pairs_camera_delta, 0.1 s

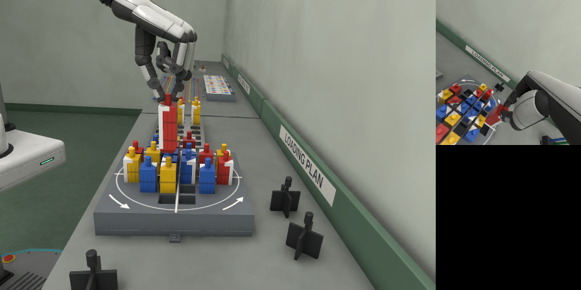R -99 -107 626, -1 91 41, 99 -6 15, 1, tips 22 49 176, 23 78 178, 9 65 89, -14 61 80, -31 60 72. Camera 443, 7 -92 -37

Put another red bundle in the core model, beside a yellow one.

position x=+2 y=+30 z=-11 rotation rx=-0.5 ry=+0.3 rz=+0.0 grip=-1 thumb thumb_x=+1 thumb_y=+16 thumb_z=-5 index index_x=+3 index_y=-17 index_z=-6 middle middle_x=+0 middle_y=+0 middle_z=+0 ring ring_x=-1 ring_y=+0 ring_z=+0 little little_x=+1 little_y=+0 little_z=+0
